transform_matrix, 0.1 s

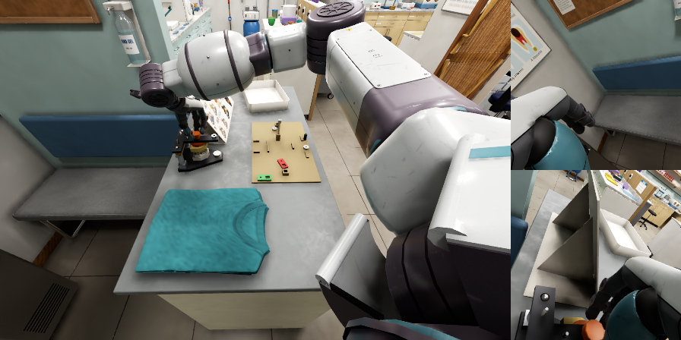R 765 -360 143, 0 0 -100, 35 -94 0, 26, tips 22 34 153, 34 81 155, 8 80 154. L 721 175 466, 1 0 -100, -100 0 -1, 119, tips 22 14 152, 30 -130 154, 6 -130 154. Base. Head -47 45. Camera 167 -59 574, 48 -51 -71, -73 -68 0
right matrix: 0.938 0.347 -0.003 0.765 0.347 -0.938 -0.004 -0.360 -0.004 0.003 -1.000 0.143; gripper: 0.026; thumb: 0.022 0.034 0.153; index: 0.034 0.081 0.155; middle: 0.008 0.080 0.154
left matrix: -0.001 -1.000 0.005 0.721 -1.000 0.001 0.000 0.175 0.000 -0.005 -1.000 0.466; gripper: 0.119; thumb: 0.022 0.014 0.152; index: 0.030 -0.130 0.154; middle: 0.006 -0.130 0.154
base: 0.000 0.000 0.000
head: -0.818 0.794

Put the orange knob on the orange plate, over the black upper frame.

right matrix: 0.900 0.435 -0.003 0.764 0.435 -0.900 -0.004 -0.359 -0.004 0.003 -1.000 0.145; gripper: 0.038; thumb: 0.022 0.028 0.153; index: 0.034 0.089 0.155; middle: 0.008 0.089 0.154
